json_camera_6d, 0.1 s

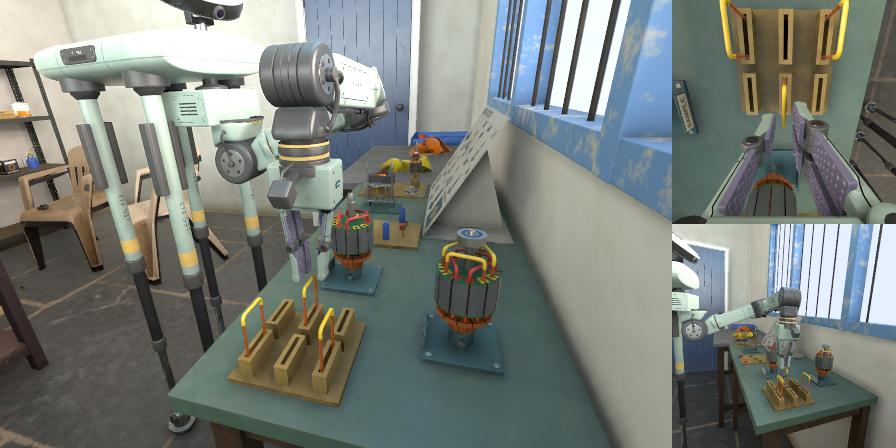R -34 58 478, 3 93 37, -96 -8 28, 18. Base. Camera 341, -5 -93 -37
{"arm": {"position": [-0.034, 0.058, 0.478], "rotation": [-0.291, 0.366, -0.884, -0.956, -0.079, 0.283], "gripper": 0.018}, "base": [0.000, 0.000, 0.000]}

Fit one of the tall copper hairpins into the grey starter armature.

{"arm": {"position": [-0.034, 0.066, 0.480], "rotation": [-0.293, 0.365, -0.884, -0.956, -0.080, 0.283], "gripper": 0.018}, "base": [0.000, 0.000, 0.000]}
